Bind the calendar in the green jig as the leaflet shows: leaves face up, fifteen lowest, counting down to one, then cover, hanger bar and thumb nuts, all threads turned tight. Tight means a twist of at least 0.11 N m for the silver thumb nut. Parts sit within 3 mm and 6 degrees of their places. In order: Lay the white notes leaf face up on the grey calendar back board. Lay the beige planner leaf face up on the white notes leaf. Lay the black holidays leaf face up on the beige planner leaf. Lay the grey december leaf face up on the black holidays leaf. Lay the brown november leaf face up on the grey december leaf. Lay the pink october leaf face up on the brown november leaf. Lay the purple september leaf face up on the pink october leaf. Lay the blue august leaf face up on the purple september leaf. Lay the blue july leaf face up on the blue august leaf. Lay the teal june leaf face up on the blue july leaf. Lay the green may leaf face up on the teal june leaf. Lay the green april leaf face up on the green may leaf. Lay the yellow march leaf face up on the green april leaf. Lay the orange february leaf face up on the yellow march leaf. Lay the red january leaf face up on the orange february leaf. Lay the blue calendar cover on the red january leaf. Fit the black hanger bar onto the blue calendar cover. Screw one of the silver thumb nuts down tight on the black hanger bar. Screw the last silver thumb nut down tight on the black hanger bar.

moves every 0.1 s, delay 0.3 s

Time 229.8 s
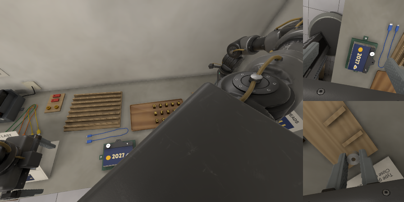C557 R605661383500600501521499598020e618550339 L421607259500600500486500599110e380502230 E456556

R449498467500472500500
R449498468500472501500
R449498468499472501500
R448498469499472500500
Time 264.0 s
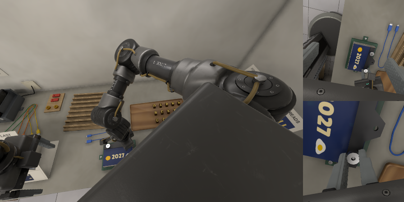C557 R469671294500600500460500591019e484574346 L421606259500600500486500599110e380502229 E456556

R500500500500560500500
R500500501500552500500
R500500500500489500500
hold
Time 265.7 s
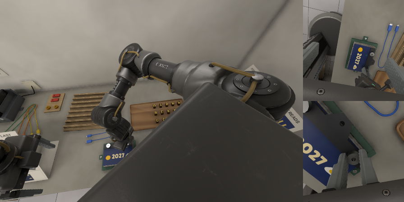C557 R469671294500600500533500594019e486578347 L422606259500600500486500599110e380502229 E456556

hold
hold
R500499500
R501495500e496491500
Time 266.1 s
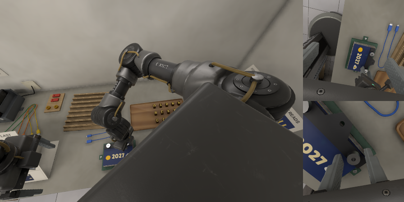C557 R469671294500600500533500594037e486578347 L422606259500600500486500599110e380502229 E456556

R501489500500500500529e493484500
R501479499e491477501
R503469498e488465501
R509457498e487453501
R517451497e489449501
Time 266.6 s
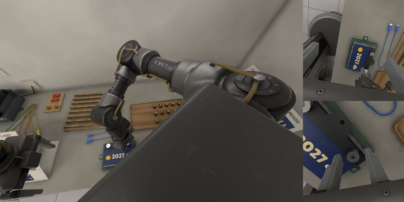C557 R470667294500600500533500594048e484573347 L422606259500600500486500599110e380502229 E456556

R523450495e489445497
R525454494e490446493 Le500501500
R522464496e493456493
R516476497
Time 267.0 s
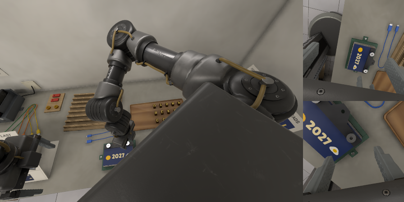C557 R475649293499600500533500594066e480554347 L422606259500600500486500599110e380502229 E456556

R508488498
hold
hold
hold
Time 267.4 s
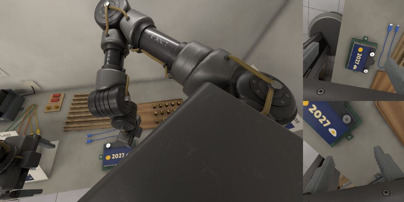C557 R482638291500600500533500594066e478541345 L421606259500600500486500599110e380502230 E456556

hold
hold
hold
hold
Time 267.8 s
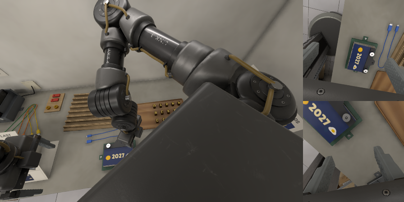C557 R482638291500600500533500594066e478541345 L422606259500600500486500599110e380502229 E456556

hold
hold
hold
hold
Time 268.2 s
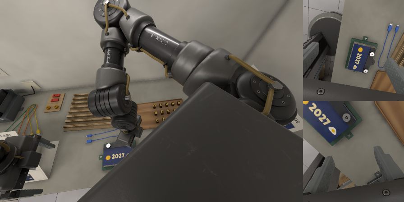C557 R482638291500600500533500594066e478541345 L422606259500600500486500599110e380502229 E456556

hold
hold
hold
hold
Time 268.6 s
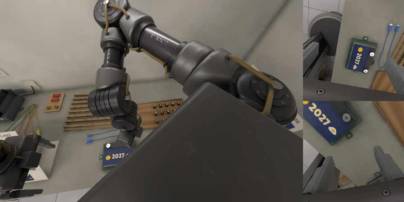C557 R482638291500600500533500594066e478541345 L422606259500600500486500599110e380502229 E456556

done
